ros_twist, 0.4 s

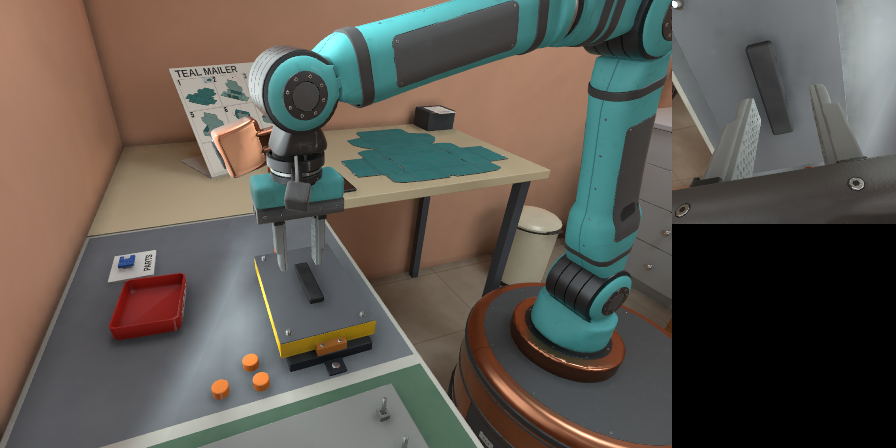R 596 486 100, -1 0 -100, 78 62 0, 38. Base. Camera 415 875 395, 28 -83 -49, -94 -33 2

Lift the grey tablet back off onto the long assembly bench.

twist: {linear: {x: 0.001, y: -0.015, z: -0.082}, angular: {x: 0.00, y: 0.00, z: 0.00}}
gripper: {position: 0.038}
cmd_vel: {linear: {x: 0.000, y: 0.000}, angular: {z: 0.000}}
